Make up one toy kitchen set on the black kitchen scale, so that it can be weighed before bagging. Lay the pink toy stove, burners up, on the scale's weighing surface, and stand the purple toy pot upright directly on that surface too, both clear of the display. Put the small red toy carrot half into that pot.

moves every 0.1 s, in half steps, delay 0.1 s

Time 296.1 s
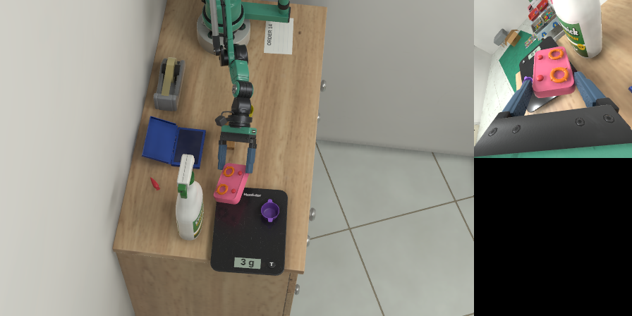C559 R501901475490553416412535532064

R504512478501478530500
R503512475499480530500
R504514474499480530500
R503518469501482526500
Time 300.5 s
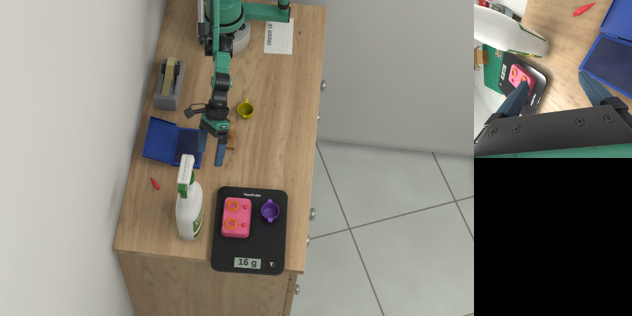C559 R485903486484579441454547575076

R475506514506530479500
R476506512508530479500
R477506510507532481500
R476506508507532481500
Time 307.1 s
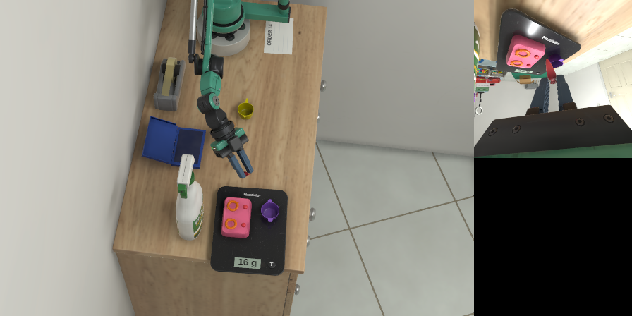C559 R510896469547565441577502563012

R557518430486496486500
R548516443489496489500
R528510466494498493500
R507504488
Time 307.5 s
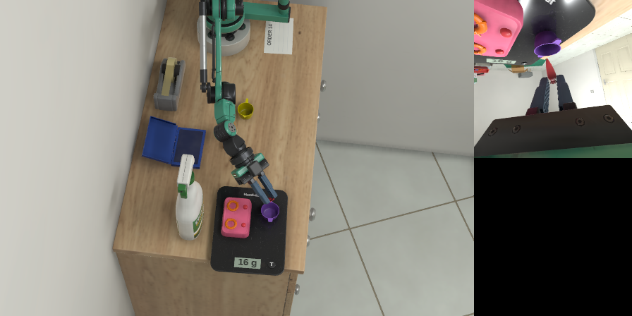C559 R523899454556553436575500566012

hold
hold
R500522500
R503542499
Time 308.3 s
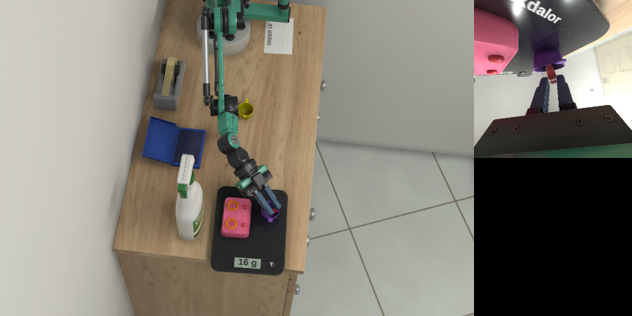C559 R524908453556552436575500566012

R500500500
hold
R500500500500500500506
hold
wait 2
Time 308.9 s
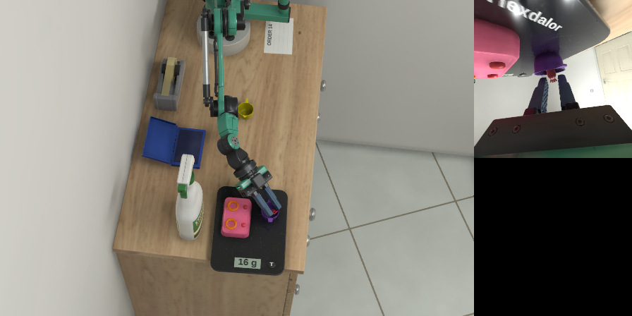C559 R524908453556552436575500566018

hold
hold
R485478505500506500540
R467460513502514501540
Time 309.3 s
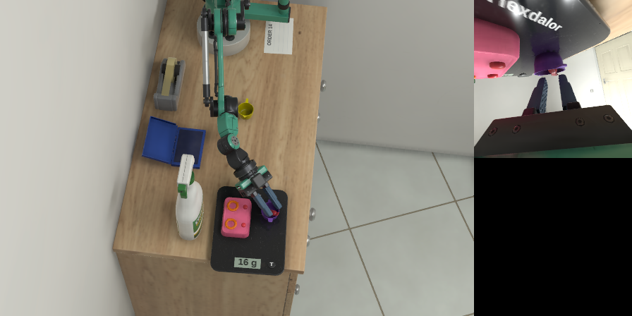C559 R523908453556552435576500565029

R450462519503522503536
R438470521501530503500
R435472529501534503500
R441470537499536502500
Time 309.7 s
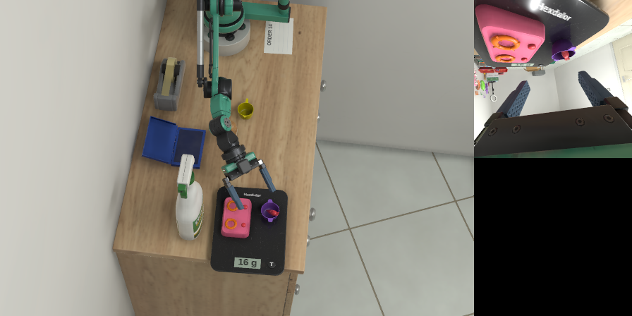C559 R512900457542553427587500550076

R449468544497534501500
R453466549496534500500
R449470543492534499500
R443476536490532498500
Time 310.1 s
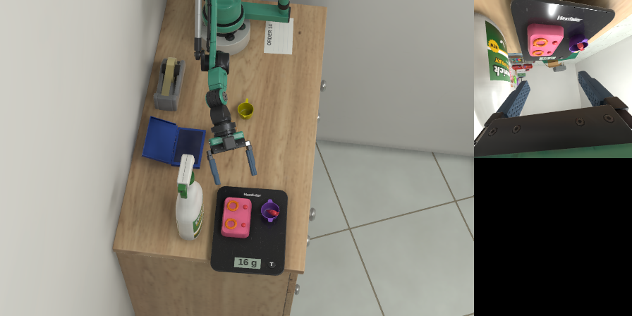C559 R500893467521551417597502525076

R436486522489532500500
R428498509487532499500
R427514500485530499500
R429528494484530498500
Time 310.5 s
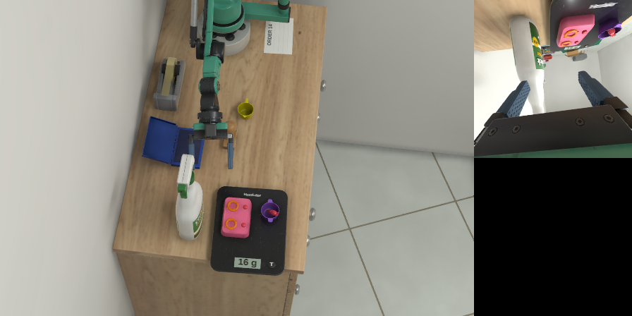C559 R485891471501543410600502502076

R452544492485522499500
R481554495490512498500
R494536498
R498514499498500499500
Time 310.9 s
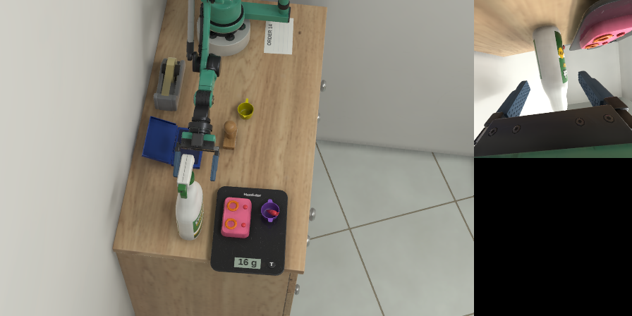C559 R477900469488534407599500487076

R500502500
hold
R500500496
R497502473500502500500
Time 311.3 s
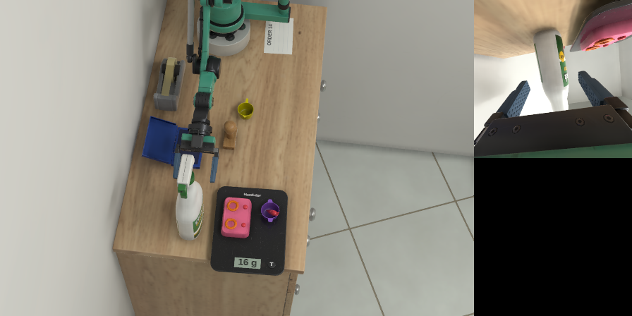C559 R477901469489534407599500488076

R493502452
R493502446
R493502450
R495502457
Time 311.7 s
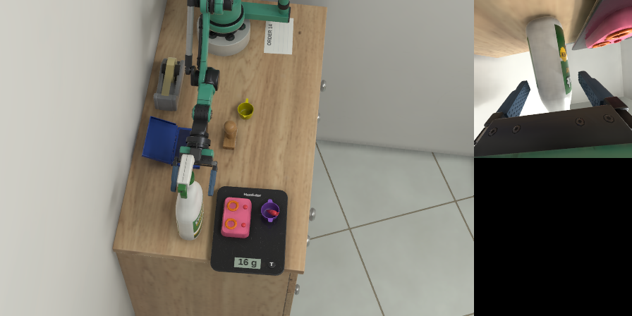C559 R476901459488534407599500487076

R496502471
R498502484
hold
hold
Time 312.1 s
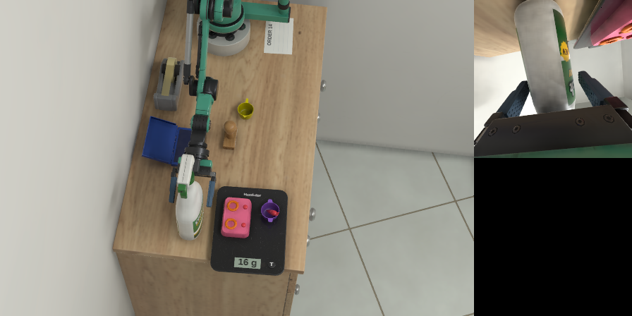C559 R475902454488534407599500487076

hold
R500500500502500501496
hold
hold
R500500500500500500496
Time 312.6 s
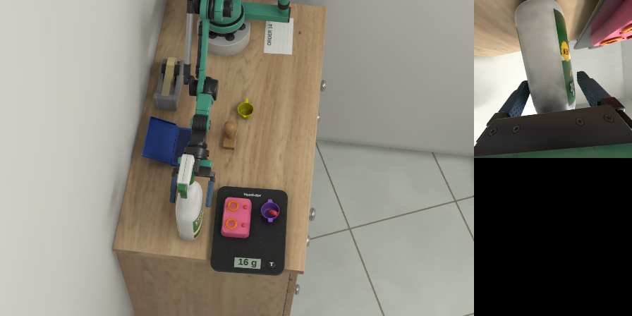C559 R475902454488535407599500487072

hold
R500500500500500500496
hold
R500500500499500502496
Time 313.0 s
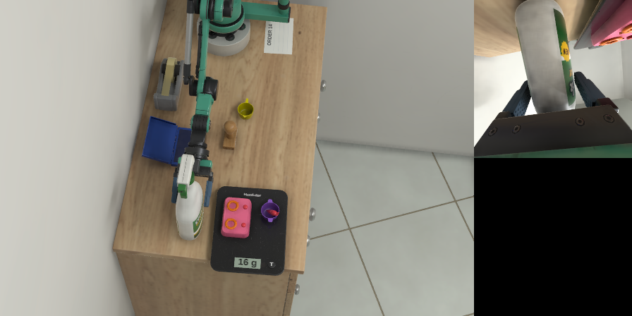C559 R475902454488535407599500487064

hold
R500500500500500500496
hold
R502500501500500500496
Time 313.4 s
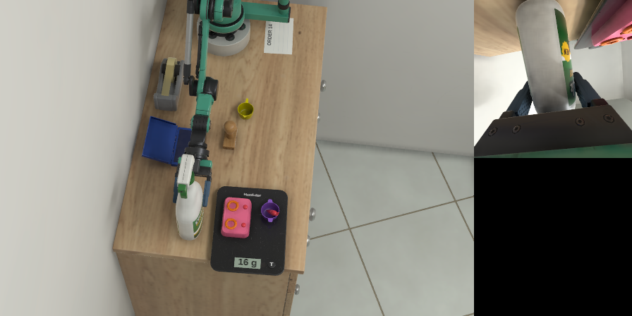C559 R475902454488534407599501487056

hold
hold
R496500500
R489498502
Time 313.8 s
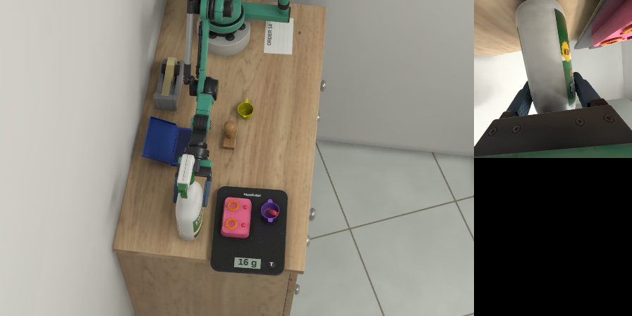C559 R475902454487534407599501487056

R475498503
R466498504
R457498505
R452498507
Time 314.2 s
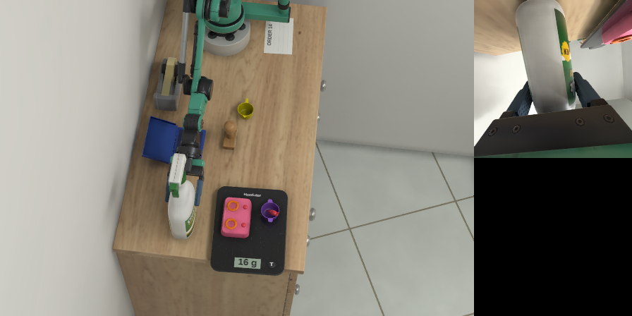C559 R469902455488535407599501487056

R451498509498500499500
R454498508
R459498506
R468498505
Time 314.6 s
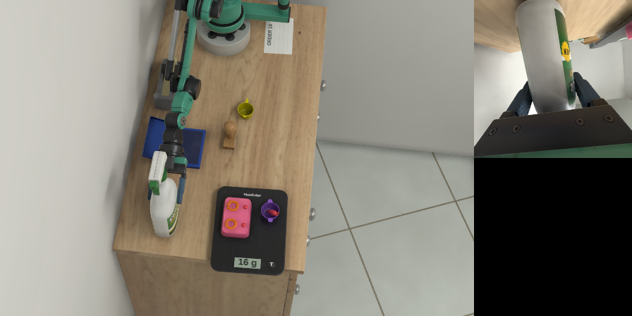C559 R460902456488535407599500487056

R481498504
R493498502
hold
hold
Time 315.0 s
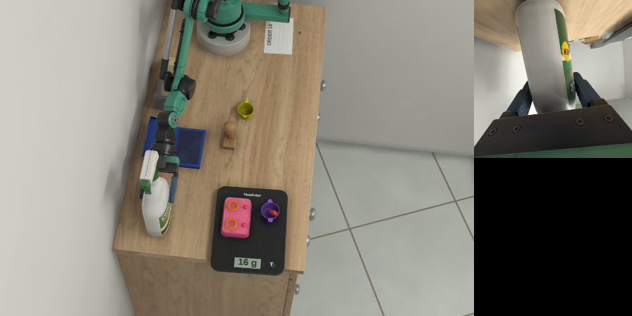C559 R455902457488534407599500487056

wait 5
R500496500500500500520
hold
hold
hold
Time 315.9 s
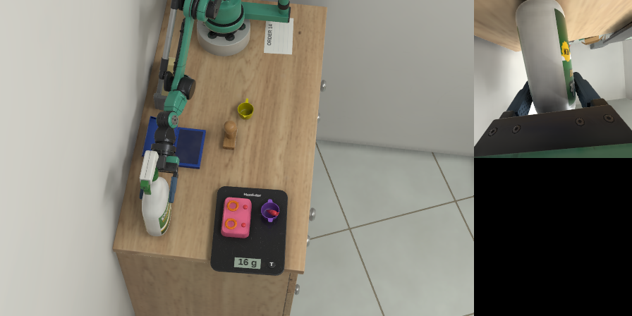C559 R455902456488535407599500487056

hold
hold
R503498514
R507492537
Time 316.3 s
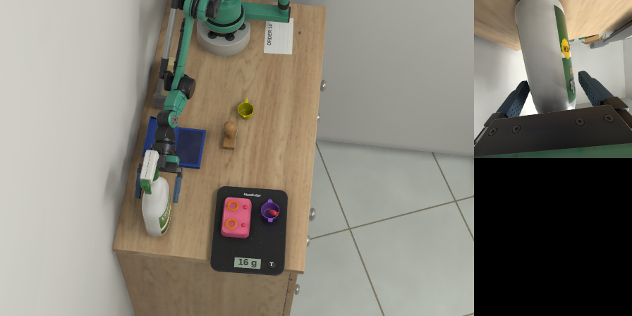C559 R455901457488535407599500487076

R510482557
R514474570503502499500
R518466569510504497500
R519462561521506495500
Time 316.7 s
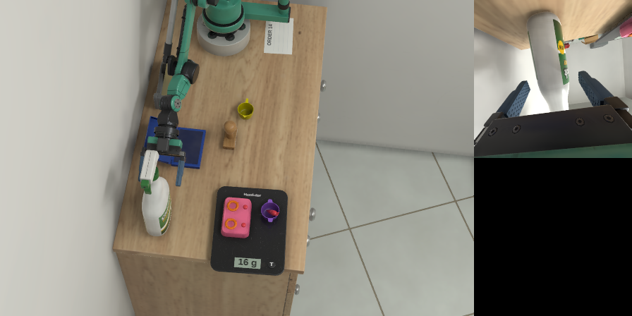C559 R457897468487535407599500487076

R517462550526508495500
R518462543523508496500
R514470531516506498500
R508486514
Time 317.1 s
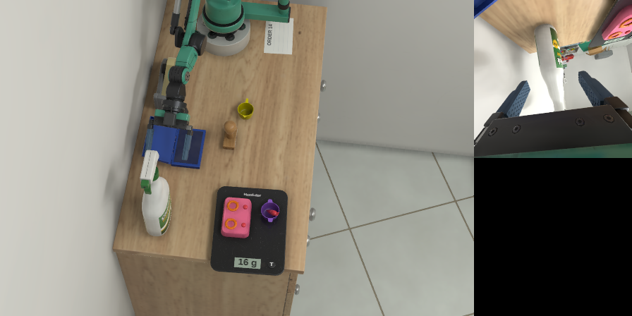C559 R461889480484550415598500481076

hold
hold
hold
hold
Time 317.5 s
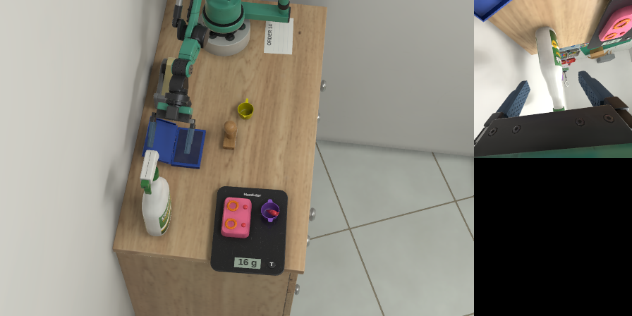C559 R462887482483553417598500480076

hold
hold
hold
hold
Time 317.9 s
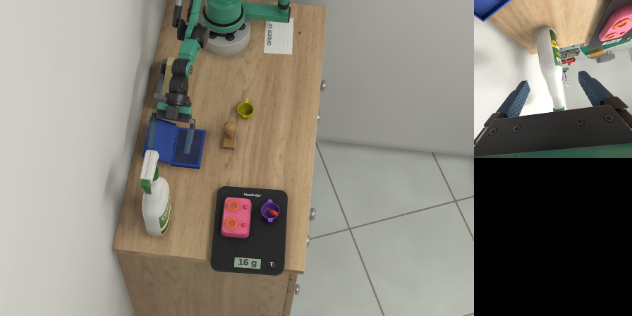C559 R462887482483553417598500480076

hold
hold
hold
hold
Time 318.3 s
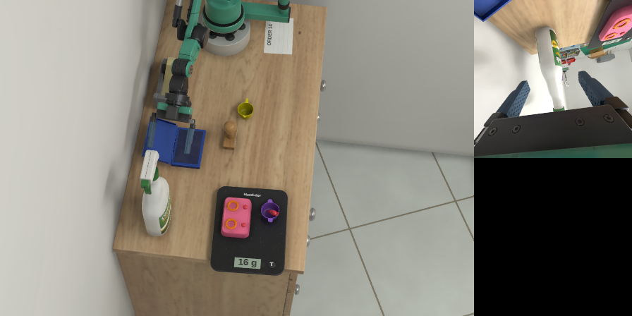C559 R462887482483553417598500480076

done
